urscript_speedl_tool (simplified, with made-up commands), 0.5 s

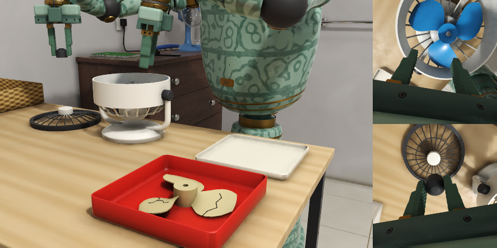R -340 81 1032, 0 100 1, 99 -1 11, 28. L -93 93 885, -17 99 2, 10 0 100, 54. Base. Camera 1031, 0 27 96, 100 0 0

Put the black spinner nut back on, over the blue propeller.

right: speedl(in_tool([-0.105, 0.139, 0.006, 0.00, 0.01, -0.40]), a=5)
right: rq_move(210)
left: speedl(in_tool([-0.145, -0.059, -0.011, -0.16, 0.70, 0.40]), a=5)
left: rq_move(129)
set_base([0.000, 0.000, 0.000])
